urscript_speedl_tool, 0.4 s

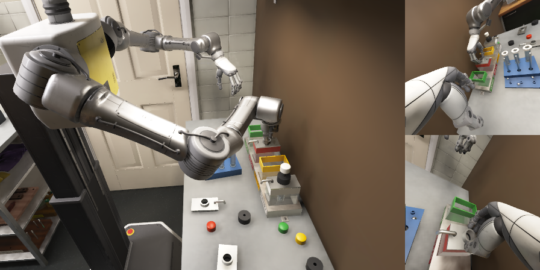R 225 623 849, 2 100 2, 36 -3 93, 30, tips 15 28 134, 26 75 135, 7 74 135, -11 47 60. L 81 516 1116, 0 100 0, -73 0 69, 70, tips 12 -8 134, 25 -94 136, 7 -94 136, -12 -94 132. Base. Camera 1615, -4 57 82, 100 7 0

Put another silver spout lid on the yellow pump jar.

speedl(in_tool([-0.002, -0.002, -0.002, 0.00, 0.00, 0.00]), a=5) # right
rq_move(149) # right
set_thumb([-0.003, -0.018, 0.002]) # right
set_index([0.000, 0.016, 0.000]) # right
set_middle([0.000, 0.014, 0.000]) # right
set_ring([0.003, -0.007, 0.019]) # right
speedl(in_tool([0.000, 0.000, 0.000, 0.00, 0.00, 0.00]), a=5) # left
rq_move(84) # left
set_thumb([0.000, 0.000, 0.000]) # left
set_index([0.000, 0.000, 0.000]) # left
set_middle([0.000, 0.000, 0.000]) # left
set_ring([0.000, 0.000, 0.000]) # left
set_base([0.000, 0.000, 0.000])
